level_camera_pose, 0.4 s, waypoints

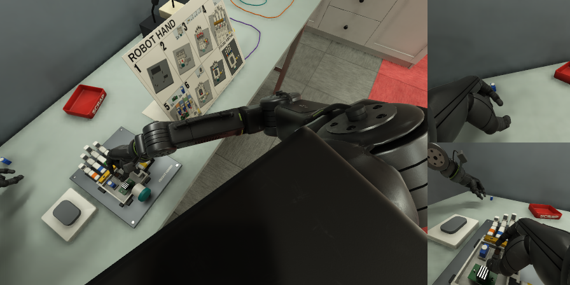R -268 562 191, -33 82 -47, -84 -2 55, 16, tips 13 20 104, 13 60 106, 5 36 62, -8 34 56, -18 33 50. L -556 562 191, 26 81 52, 89 2 -46, 12, tips 13 -21 104, 14 -53 104, 5 -36 62, -8 -34 55, -18 -33 49. Base. Camera 619, 0 89 46, 100 0 0
R433641298467582453416498555016t500500500i500500500m500500500r500500500l500500500 L361640298526581552589502454012t500500500i500500500m500500500r500500500l500500500 B500500500

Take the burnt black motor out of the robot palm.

R433641298467582453416497555016r500501500 L343642309523582553590503457015t500501501i499494501m500500501r500500501l500500501
